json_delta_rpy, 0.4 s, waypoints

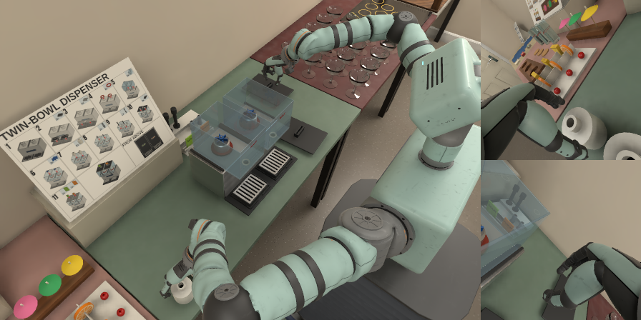R 601 -198 1041, 1 0 -100, 100 5 1, 19, tips 13 18 104, 12 61 105, 6 37 62. L 381 482 888, 0 0 -100, -22 -98 0, 70, tips 13 3 105, 20 -78 107, 6 -81 105. Base. Camera 65 618 1807, 40 -48 -78, -76 -64 1

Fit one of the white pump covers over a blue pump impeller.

{"right": {"rotation": {"roll": 0.4, "pitch": -0.7, "yaw": -0.1}, "grip": 0.24, "thumb": {"thumb_x": -0.2, "thumb_y": 0.1, "thumb_z": 0.0}, "index": {"index_x": -0.2, "index_y": -0.1, "index_z": 0.0}, "middle": {"middle_x": -0.8, "middle_y": 0.4, "middle_z": -0.2}}, "left": {"position": {"x": 0.2, "y": 2.8, "z": -8.0}, "rotation": {"roll": 0.0, "pitch": 0.0, "yaw": -0.5}, "thumb": {"thumb_x": 0.2, "thumb_y": 0.0, "thumb_z": -0.4}, "index": {"index_x": 0.5, "index_y": -3.1, "index_z": -2.0}, "middle": {"middle_x": -0.1, "middle_y": 0.1, "middle_z": -0.1}}, "base": {"forward": 0.2, "left": 0.5, "turn_left": -0.1}}
